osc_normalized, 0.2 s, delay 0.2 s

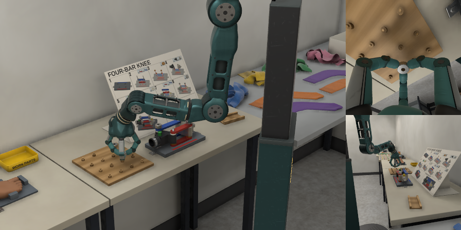R 425 52 52, 0 0 -100, -97 26 0, 21, tips 0 -19 136, 16 9 135, -16 9 135. Base. Camera -185 1736 1052, 22 -88 -42, -97 -24 -1

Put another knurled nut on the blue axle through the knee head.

[-0.131, -0.266, 0.086, -0.006, 0.006, -0.186, 0.92, 0.000, 0.000, 0.000, 0.000, 0.000, 0.000, 0.000, 0.000, 0.000, 0.000, 0.000, 0.000]
